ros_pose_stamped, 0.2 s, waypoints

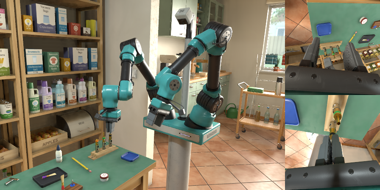R 649 -33 114, 0 0 -100, 42 -91 0, 5. L 607 213 200, 31 -20 -93, 95 0 32, 50. Camera 1364 788 518, -74 -64 -20, -65 76 3
right_pose: {position: {x: 0.6494, y: -0.0333, z: 0.1135}, orientation: {x: 0.977, y: 0.215, z: -0.001, w: 0.000}}
right_gripper: {position: 0.0047}
left_pose: {position: {x: 0.6068, y: 0.2130, z: 0.2003}, orientation: {x: 0.706, y: 0.683, z: 0.044, w: 0.183}}
left_gripper: {position: 0.0503}

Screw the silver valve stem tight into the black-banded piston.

right_pose: {position: {x: 0.6492, y: -0.0329, z: 0.1136}, orientation: {x: 0.977, y: 0.213, z: -0.001, w: 0.000}}
right_gripper: {position: 0.0000}
left_pose: {position: {x: 0.6067, y: 0.2131, z: 0.2003}, orientation: {x: 0.706, y: 0.683, z: 0.044, w: 0.182}}
